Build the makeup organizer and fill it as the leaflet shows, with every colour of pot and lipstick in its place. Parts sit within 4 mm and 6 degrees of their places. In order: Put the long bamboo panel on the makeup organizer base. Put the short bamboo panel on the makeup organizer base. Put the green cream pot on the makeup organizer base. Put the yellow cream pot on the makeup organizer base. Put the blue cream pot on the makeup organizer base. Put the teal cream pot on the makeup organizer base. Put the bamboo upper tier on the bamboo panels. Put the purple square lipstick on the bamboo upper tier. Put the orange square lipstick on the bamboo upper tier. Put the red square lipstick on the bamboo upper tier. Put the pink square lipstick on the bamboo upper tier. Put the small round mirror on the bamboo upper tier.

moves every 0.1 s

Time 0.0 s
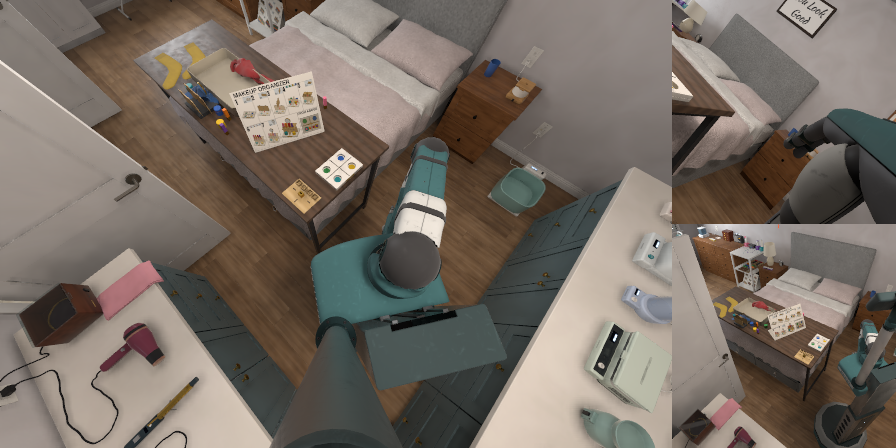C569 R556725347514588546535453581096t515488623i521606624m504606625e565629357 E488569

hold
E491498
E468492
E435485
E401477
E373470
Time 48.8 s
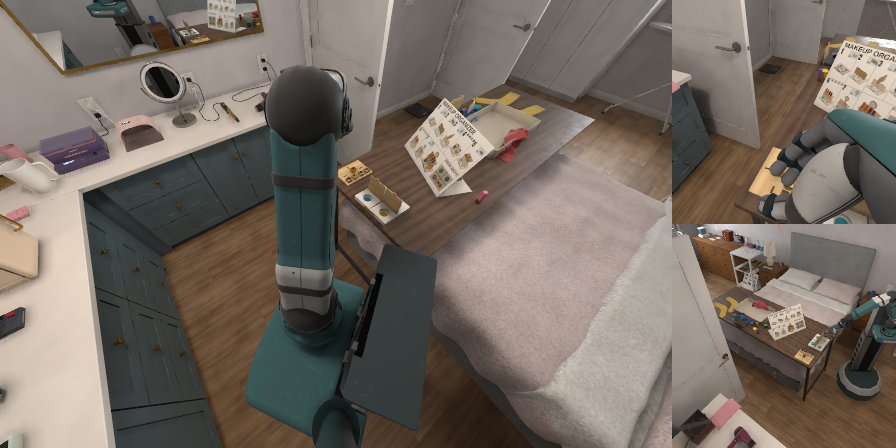C555 R495621440453580539576514563020t515529625i521564625m505565625e490536323 E430555

B574496445
B575496445
B577496444
B578496442
B578496442
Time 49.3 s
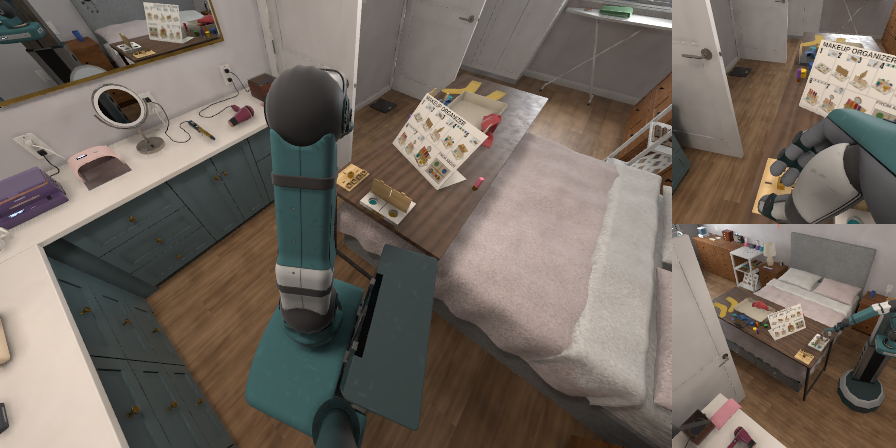C555 R496621440453580539576514563020t515529625i521564625m505565625e490536323 E430555

B578495442
B577495442
B577496444
B575496446
B574496445
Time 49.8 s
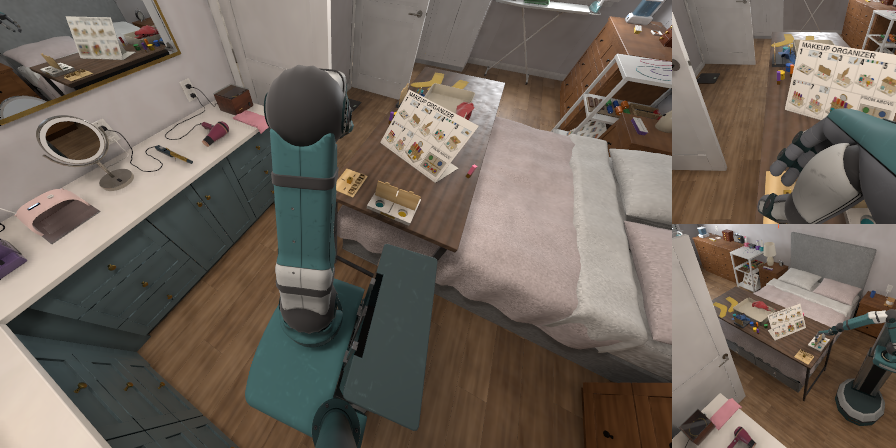C555 R496621440453580539576514563020t515529625i521564625m505565625e490536322 E430555

B572496446
B570496449
B566496452
B563497455
B559497458
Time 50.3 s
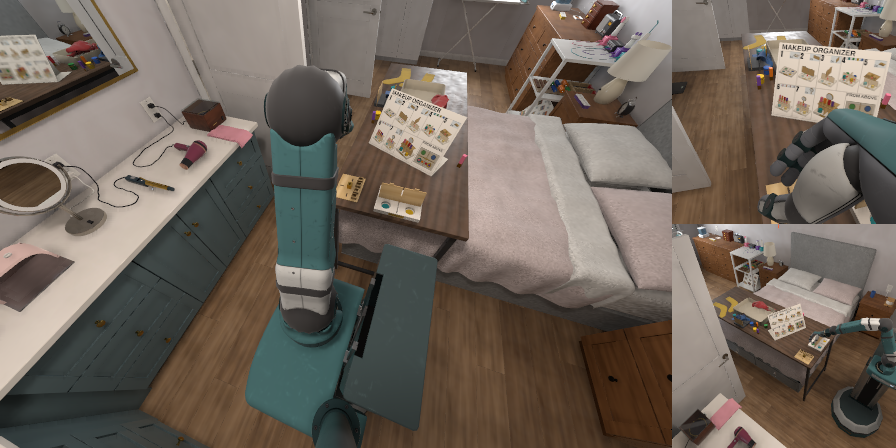C555 R496621440453580539576514563020t515529625i521564625m505565625e488536324 E430555

B556497459
B551497462
B547498467
B542498472
B537499475
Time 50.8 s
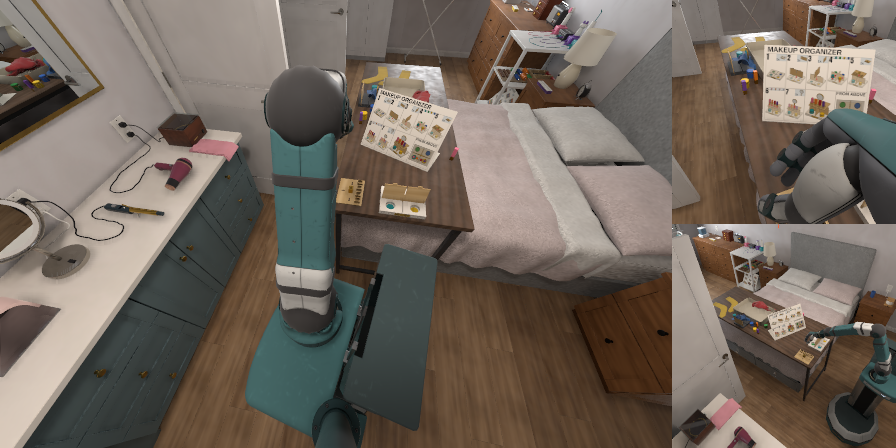C555 R496621440453580539576514563020t515529625i521564625m505565625e490536322 E430555

R500500500 B532499479
B527499483
R500500500 B521499487
B515499491
B510499494
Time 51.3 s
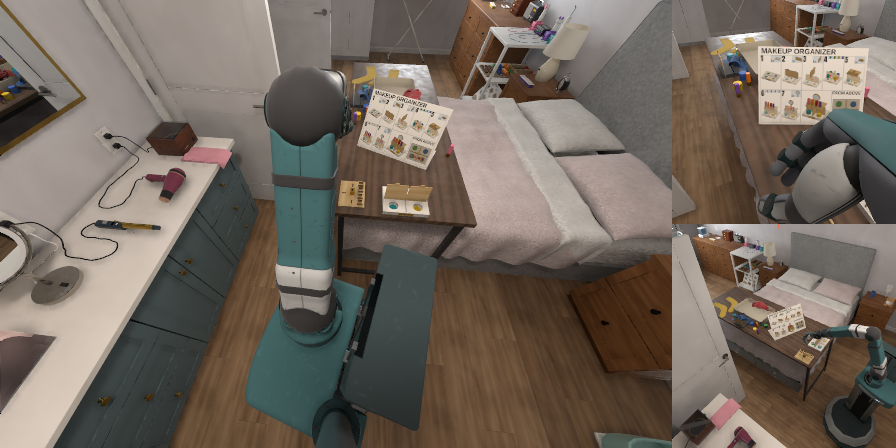C555 R495622440453580539576514563020t515529625i521564625m505565625e490536322 E430555

B505499497
B504499495
B508499488
B515499478
B522499472
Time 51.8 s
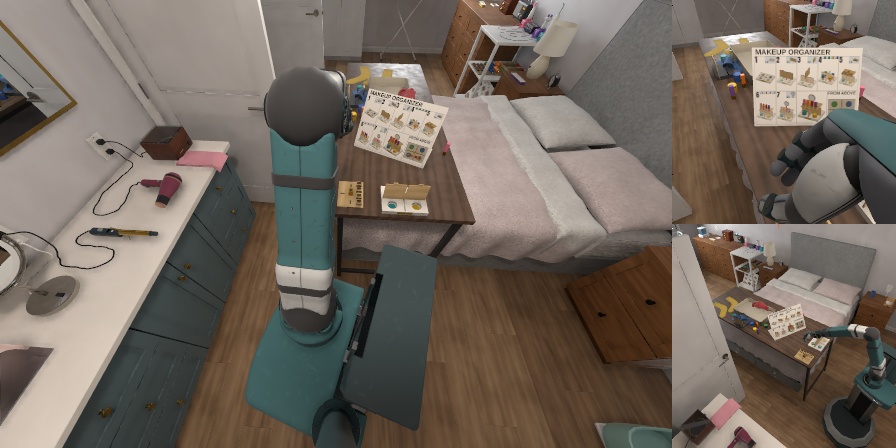C555 R495621440453579539576514563020t515529625i521564625m505565625e490536323 E430555

B528499467
R500500500 B535499461
B541498453
R500500501 B546498445
B550497439
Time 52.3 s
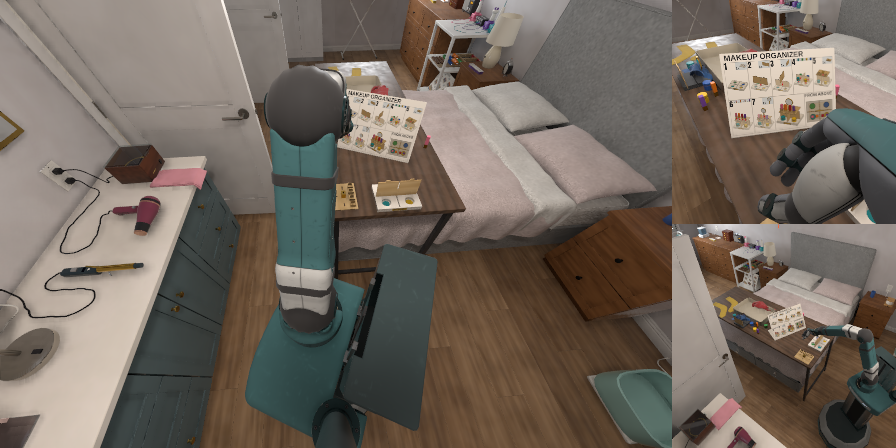C555 R496621440453580539576514563020t515529625i521564625m505565625e490536323 E430555

R501500500 B554497433
B558496427
B561496423
B564496420
R501500501 B565495418
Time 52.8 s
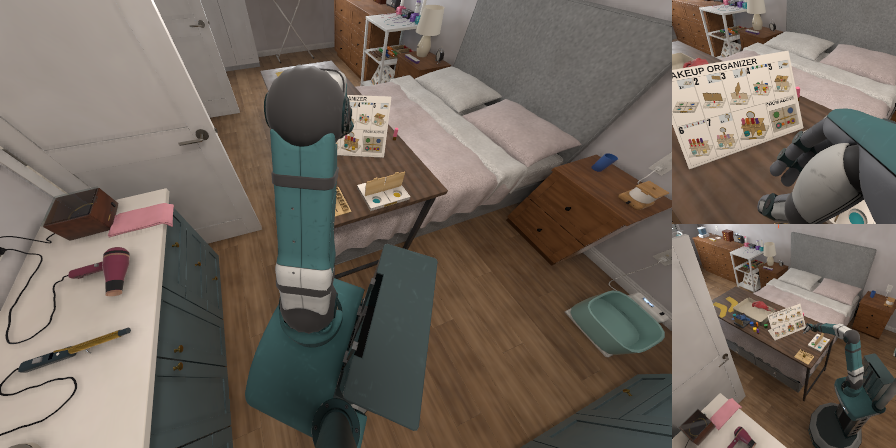C555 R496621440453580539576514563020t515529625i521564625m505565625e490536323 E430555

B566495415
B566495415
B565495417
B564495417
B562495420
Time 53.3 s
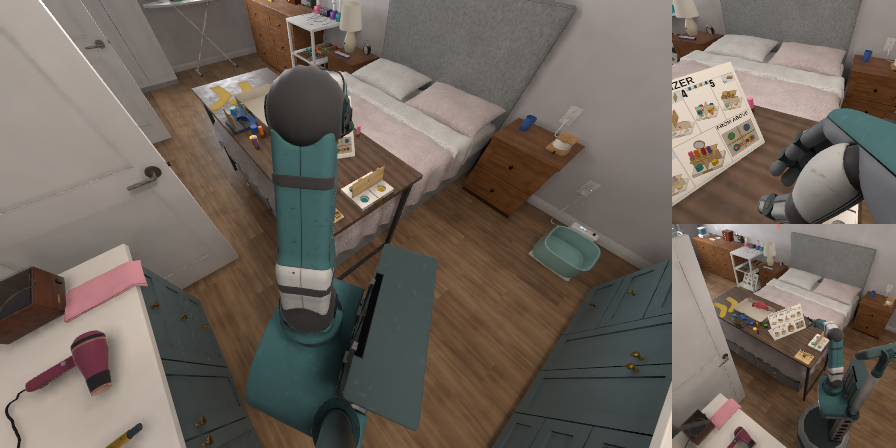C555 R496621440454580539576514563020t515529625i521564625m505565625e489536324 E430555

B560496424
B557496429
B553497433
B548497438
B543497445
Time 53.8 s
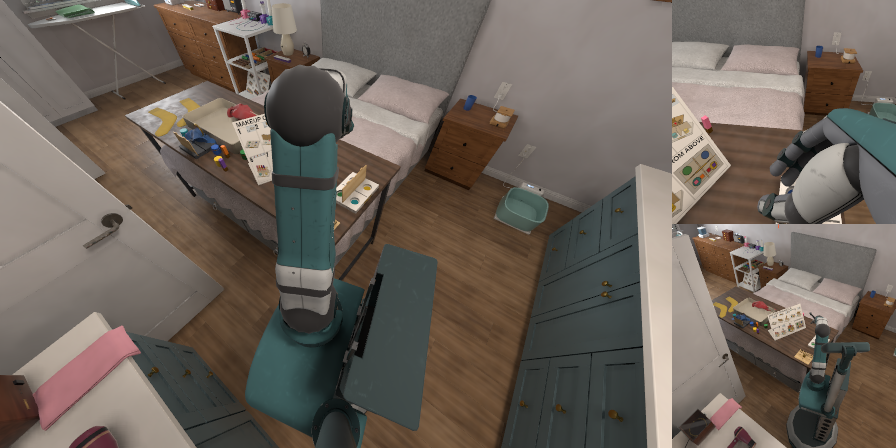C555 R496621440454580539576514563020t515529625i521564625m505565625e489536323 E430555

R500500500 B537498453
B531498462
B525499470
B519499478
R500500499 B512499487
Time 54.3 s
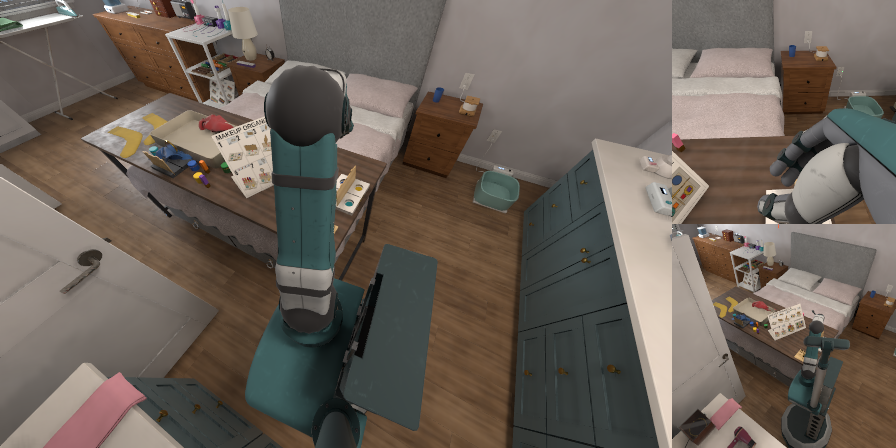C555 R496621440453580539576514563020t515529625i521564625m505565625e490536322 E430555

R499500499
hold
hold
hold
hold
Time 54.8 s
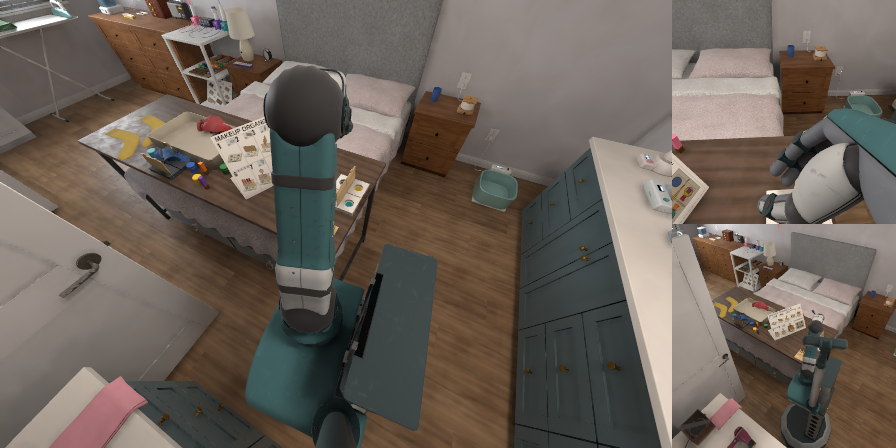C555 R495621440453579539576514563020t515529625i521564625m505565625e490536322 E430555

hold
hold
hold
hold
B500500501
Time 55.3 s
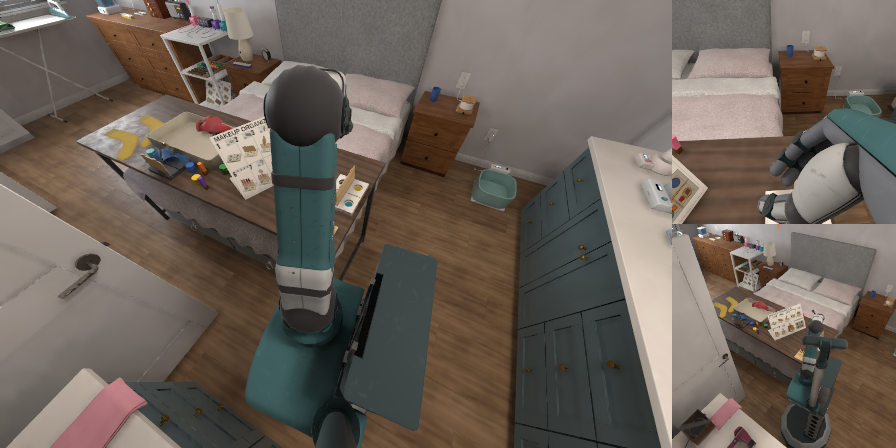C555 R495621440453579539576514563020t515529625i521564625m505565625e490536322 E430555

B499500507
B497500519
B495500533
R499500500 B493500546
B491500557
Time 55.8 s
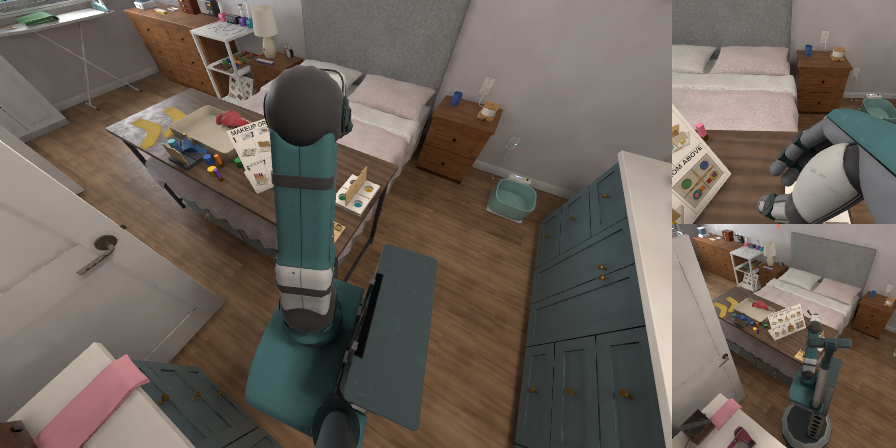C555 R495622440453579539576514563020t515529625i521564625m505565625e490536323 E430555

R499500500 B489499566
R500500499500500500500 B488499572
B488499575
B489499575
B489499572
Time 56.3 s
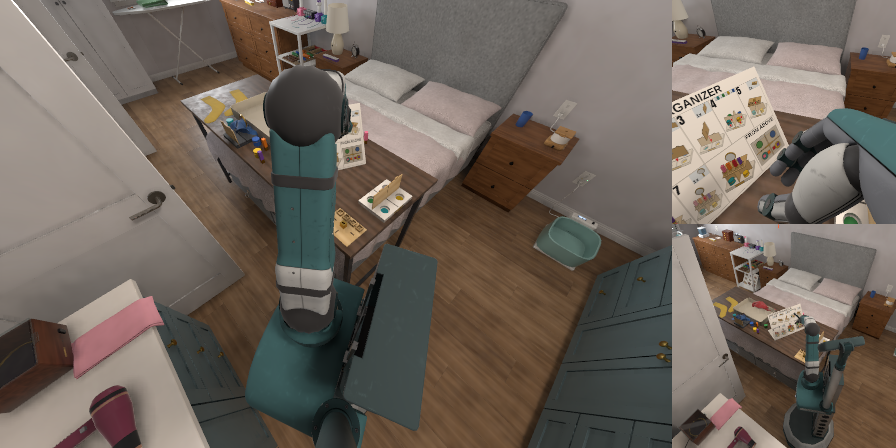C555 R495622440453579539576514564020t515529625i521564625m505565625e490536323 E430555

B490499566
B491499558
B494499547
B496500534
R500500501 B498500519
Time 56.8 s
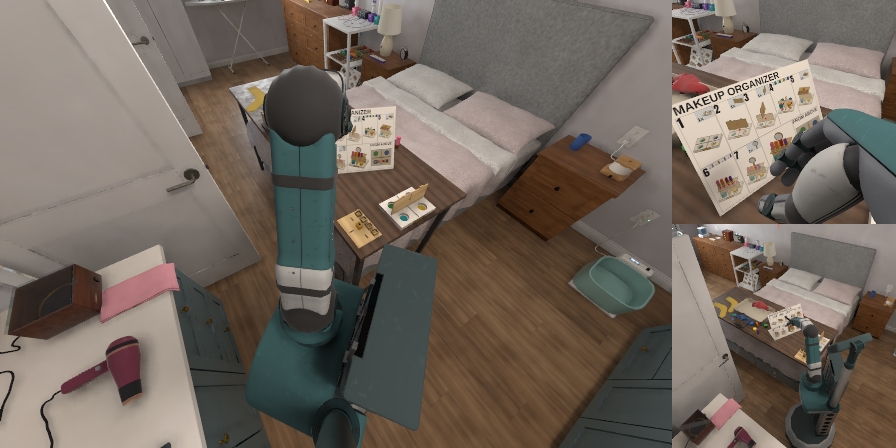C555 R495622440453579539576514564020t515529625i521564625m505565625e490536322 E430555

B501500505
R501500500 B509500491
R500500500 B519499479
B528499469
R499500501 B537499461
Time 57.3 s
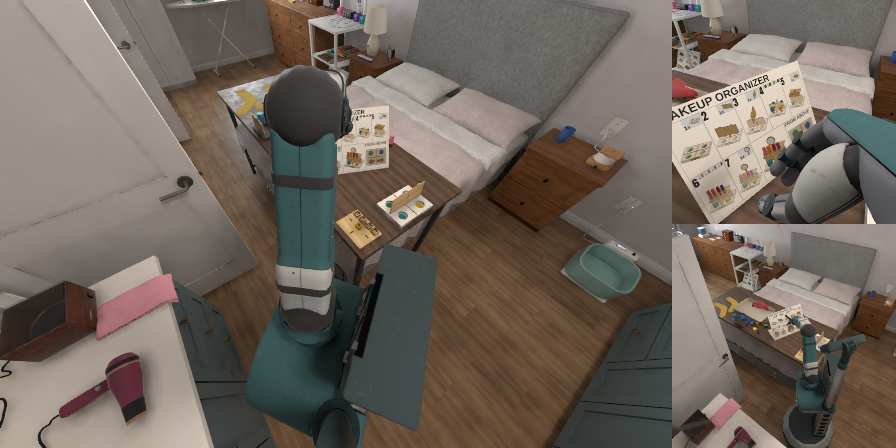C555 R495621440453579539576514563020t515529625i521564625m505565625e491536322 E430555

B545498451
B552498440
R500501501 B557497432
R501500500500500500500 B561496426
R501500500 B563496420
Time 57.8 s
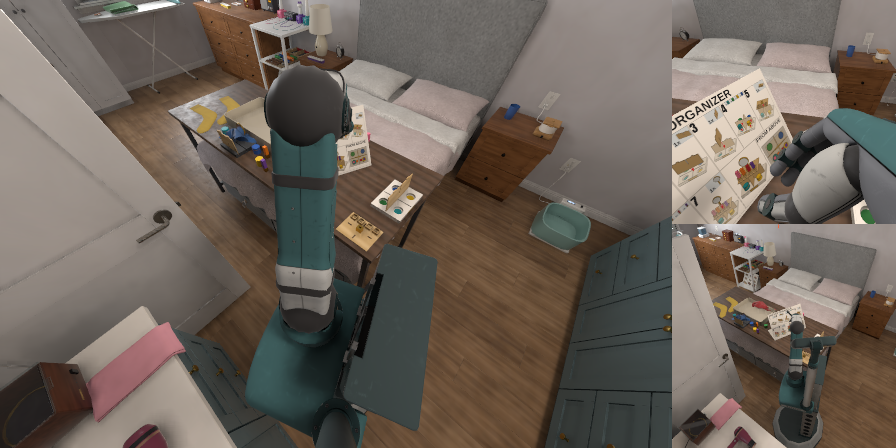C555 R496621440453580539576514563020t515529625i521564625m505565625e492536321 E430555

B564496421
B564496421
B562496422
B558496426
B552497433
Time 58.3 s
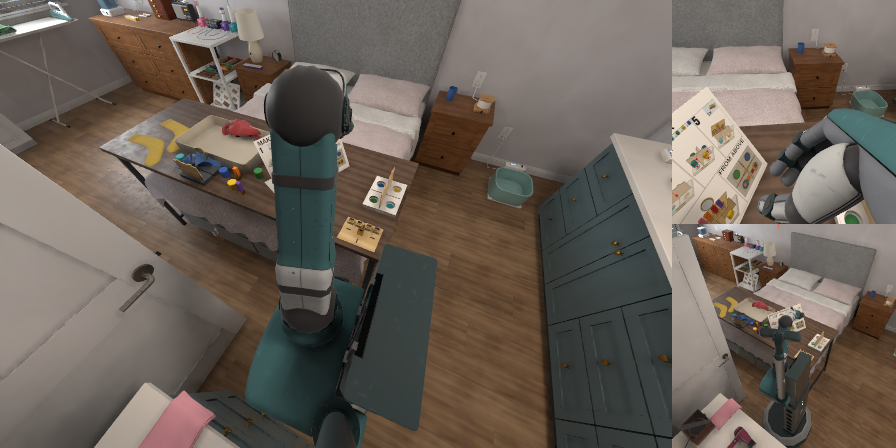C555 R496621440453580539576514563020t515529625i521564625m505565625e491536322 E430555

B546497443
B539498452
B530498463
R500500500 B520499475
B510499488
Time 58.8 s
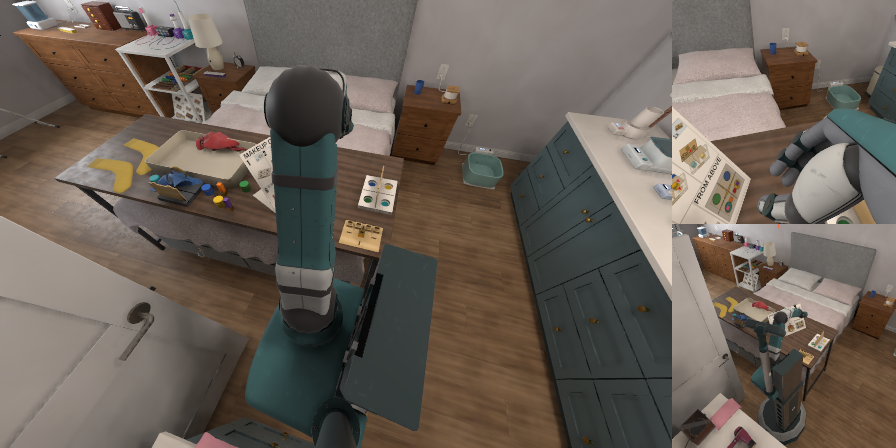C555 R496622440453580539576514563020t515529625i521564625m505565625e491536322 E430555

R500499499 B507499498
B513499505
R499500500 B525500512
B538500521
R497501501 B549501529
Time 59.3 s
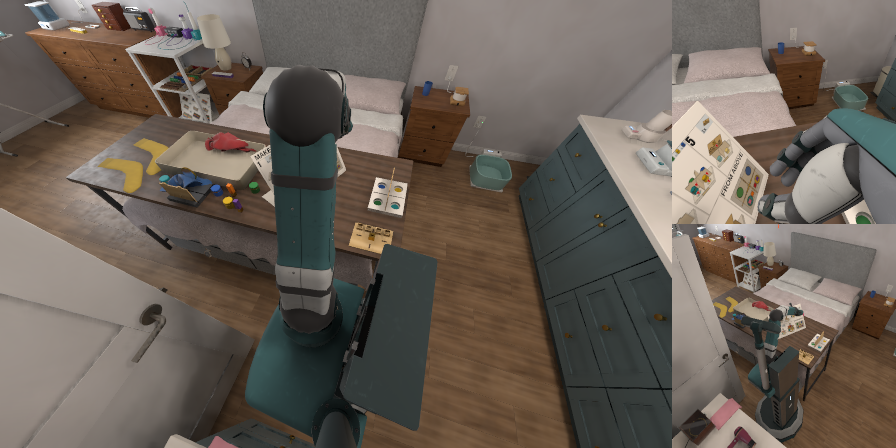C555 R495621440453579539576514563020t515529625i521564625m505565625e492536321 E430555

B558502534
B564502538
R499500500 B567503538
B567503538
B564503536
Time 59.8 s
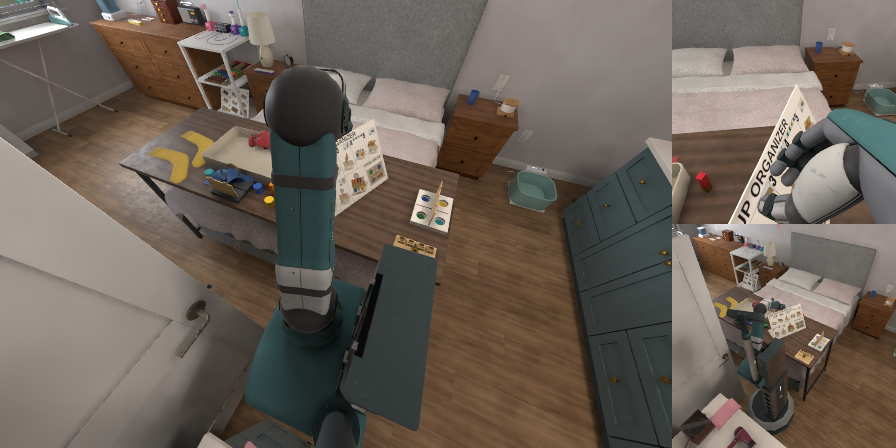C555 R495622440453579539576514563020t515529625i521564625m505565625e494536321 E430555

B559503531
B551502527
B541502520
B529502514
R502499499 B515501508
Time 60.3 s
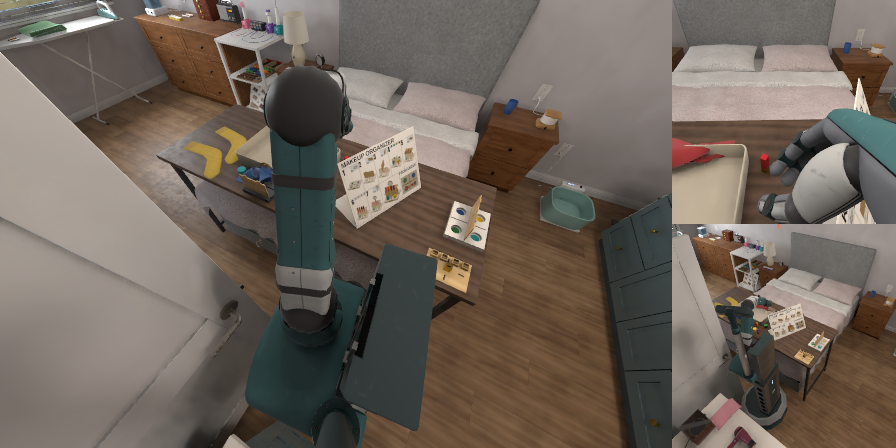C555 R495622440453580539576514563020t515529625i521564625m505565625e492536322 E430555

hold
hold
hold
hold
hold
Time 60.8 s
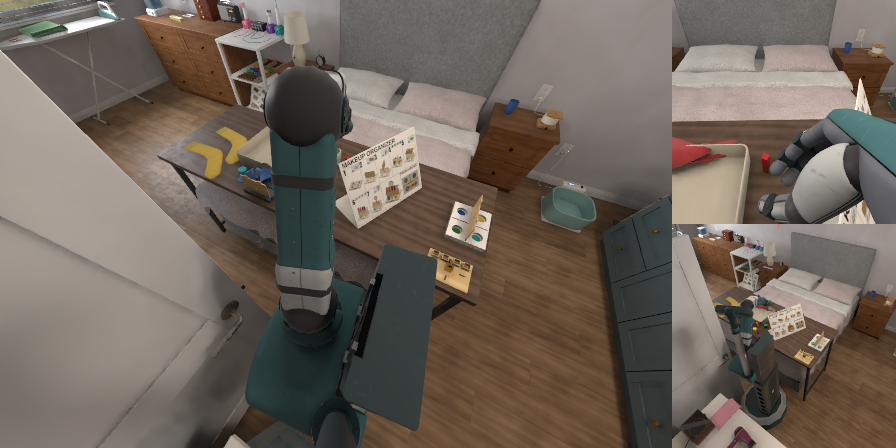C555 R495621440453579539576514563020t515529625i521564625m505565625e490536322 E430555

R501500500
hold
hold
R498501500 B500500500
R491505500500498500500
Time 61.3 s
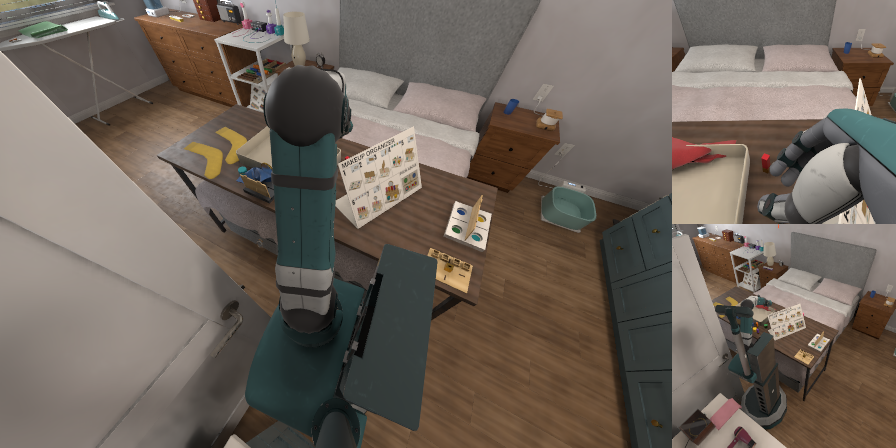C555 R495621440453579539576514563020t515529625i521564625m505565625e490536322 E430555

R481511500500497500500
R469518500501495501500
R459523500501493501500
R454525499501492501500
R452526499501492501500
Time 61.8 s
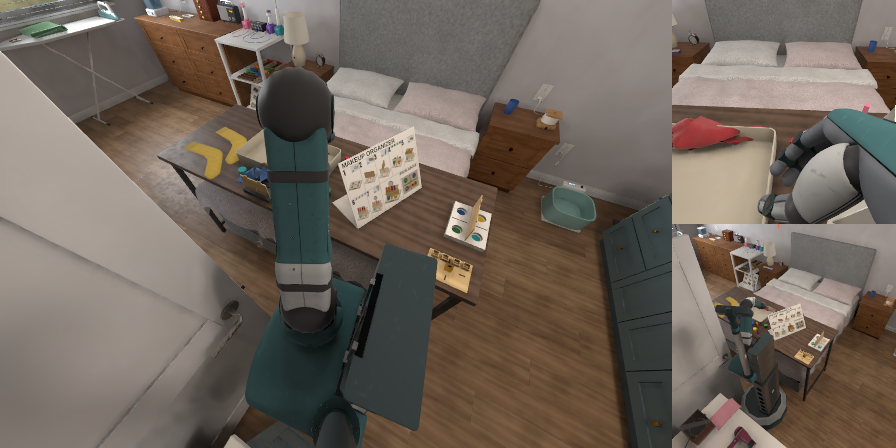C555 R479631440449579535569514571020t515529625i521564625m505565625e486538326 E430555

R451526500501492501500
R451527500501492502500
R451527500502492502500
R451527499501492502500
R451526499501492501500
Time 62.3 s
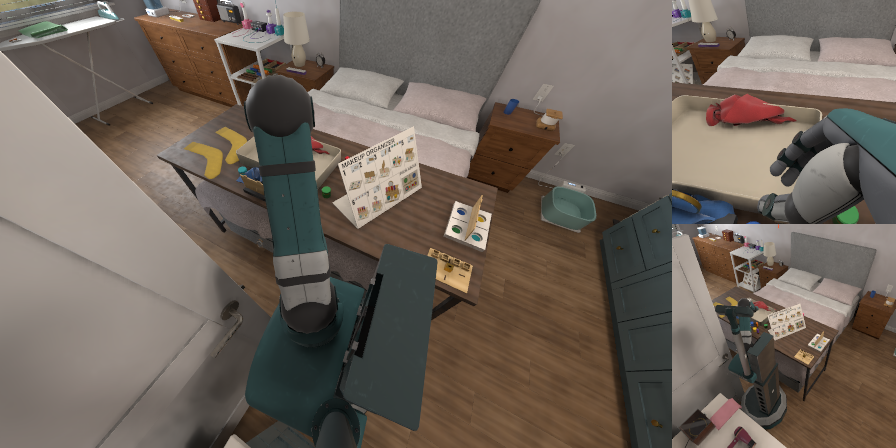C555 R452646440442577528557514581020t515529625i521564625m505565625e479543335 E430555

R451526499501492502500
R451527499501493502500
R451527500501493502500
R451527499501493501500
R452526499501493501500
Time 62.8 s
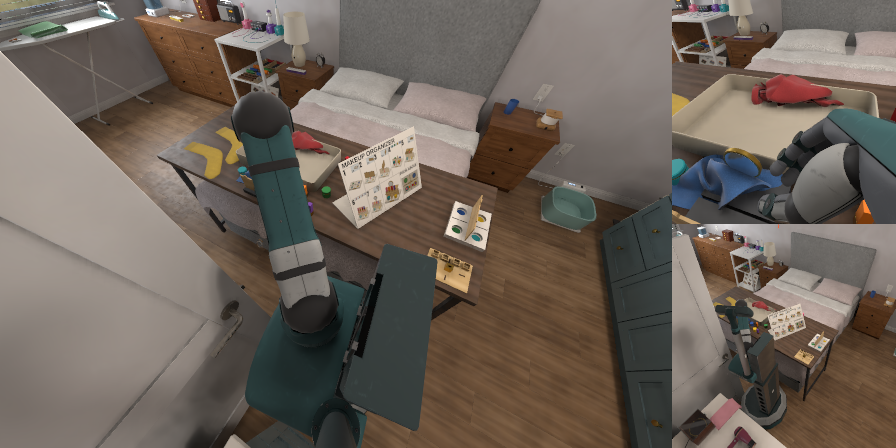C555 R429659439438575522547514587020t515529625i521564625m505565625e468552344 E430555

R454524499501493502500
R457523499501494502500
R466518500501495501500
R477513499
R489506499500499501500
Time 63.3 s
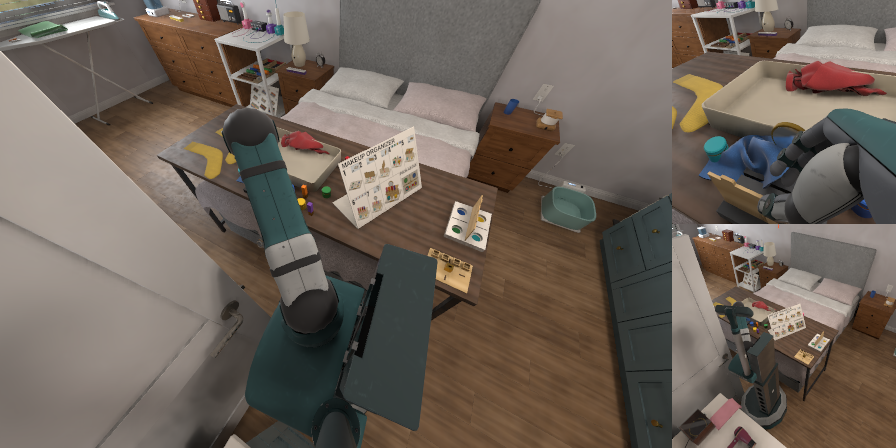C555 R410669439434574516538514592020t515529625i521564625m505565625e459562350 E430555

hold
hold
hold
R502507500499499498500
R504515500499499497500
R504521500499499497500
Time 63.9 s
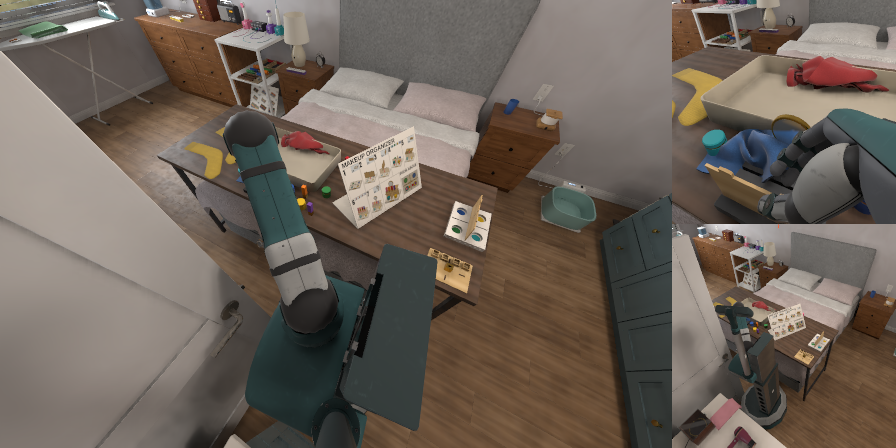C555 R410673439436575515537514592020t515529625i521564625m505565625e458564351 E430555

R503522500
R501520499
R500516500500500500500
R500509500
hold
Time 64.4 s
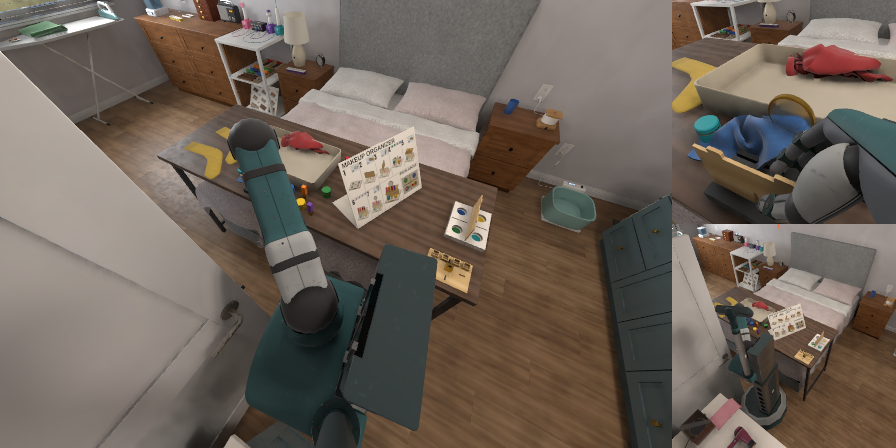C555 R411681439436576514537514592020t515529625i521564625m505565625e457570354 E430555

hold
Rt500506500i500495500m500495500
hold
Rt500506500i500495500m500495500
Rt500506500i500494500m500494500
Rt500505500i500495500m500495500
